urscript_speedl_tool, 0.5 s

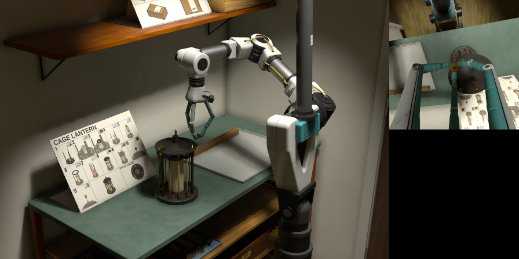R 9 843 1966, 1 100 0, -98 1 -18, 19, tips 0 -15 198, 14 8 199, -14 8 199. Base. Camera 1108, 0 38 92, 100 0 0

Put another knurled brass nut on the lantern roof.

speedl(in_tool([0.009, 0.020, 0.023, 0.00, 0.00, -0.12]), a=5)
rq_move(249)
set_thumb([0.000, 0.000, 0.000])
set_index([0.000, 0.000, 0.000])
set_middle([0.000, 0.000, 0.000])
set_base([0.000, 0.000, 0.000])
